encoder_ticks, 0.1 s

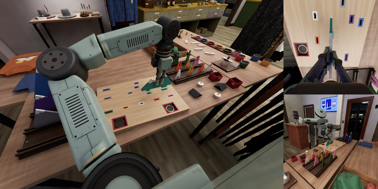R joints -18 112 77 103 65 97 5, 590 -283 955, 0 1 -100, 100 -8 0, 5. Torso joints 579. Base. Camera 229 -32 1309, 63 -27 -73, -39 -92 0
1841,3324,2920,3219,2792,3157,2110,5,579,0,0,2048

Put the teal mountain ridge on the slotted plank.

1851,3315,2932,3219,2806,3142,2111,0,579,0,0,2048
